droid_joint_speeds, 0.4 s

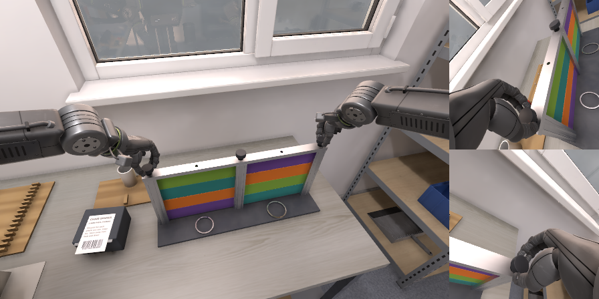R joints 112 49 -124 88 75 -48 55, 632 -300 260, -1 1 -100, 99 -14 -1, 22, tips 11 23 104, 20 58 105, 5 57 105, -8 33 51, -18 33 46. L joints 116 55 -123 113 78 -42 35, 526 188 261, -1 2 -100, -88 48 2, 22, tips 14 -22 104, 19 -56 105, 5 -57 105, -8 -33 50, -18 -33 46. Torso joints 737. Base. Head -1 41. Camera 137 -3 665, 75 -1 -66, -2 -100 0

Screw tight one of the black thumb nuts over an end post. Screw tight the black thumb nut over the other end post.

[-0.04, -0.45, -0.06, -0.30, 0.12, -0.81, 1.30, 0.91, 0.003, 0.002, -0.001, 0.000, 0.000, 0.000, 0.000, 0.000, 0.000, 0.000, 0.002, -0.008, -0.001, 0.002, -0.004, -0.66, -0.18, 0.78, -0.86, 1.58, -0.90, -3.11, 0.91, -0.005, 0.004, -0.002, 0.000, 0.000, 0.000, 0.000, 0.000, 0.000, -0.002, -0.002, -0.007, 0.000, -0.003, -0.007, -0.001, 0.000, 0.000, 0.000, 0.00, 0.00]
